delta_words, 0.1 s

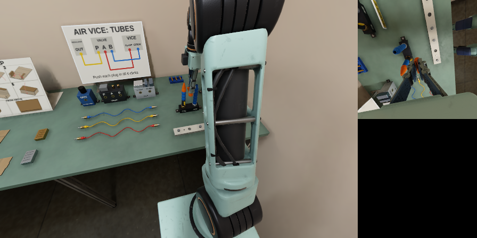R 61 398 552, -1 100 -1, 22 -1 -98, 8. Base. Camera 597, 0 75 66, 100 0 0

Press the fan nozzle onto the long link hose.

R right 18 up 28 away 36 tipaway 1 ccw 1 close 8 B500500500
